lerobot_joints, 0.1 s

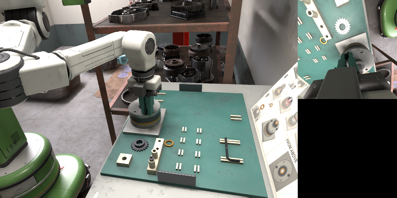R joints 68 85 -98 134 81 -88 168, 728 -64 97, 1 1 -100, -98 19 0, 12. Torso joints 356. Base. Camera 893 -651 507, -22 83 -52, 97 21 -8
{"j1.pos": 67.8, "j2.pos": 84.7, "j3.pos": -97.8, "j4.pos": 134.1, "j5.pos": 80.6, "j6.pos": -87.6, "j7.pos": 167.8, "grip.pos": 12, "t1.pos": 356.4, "forward.pos": 0.0, "left.pos": 0.0, "turn_left.pos": 0.0}

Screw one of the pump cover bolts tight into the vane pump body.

{"j1.pos": 67.8, "j2.pos": 84.6, "j3.pos": -97.8, "j4.pos": 134.1, "j5.pos": 80.6, "j6.pos": -87.6, "j7.pos": 167.8, "grip.pos": 28, "t1.pos": 356.3, "forward.pos": 0.1, "left.pos": 0.0, "turn_left.pos": 0.0}
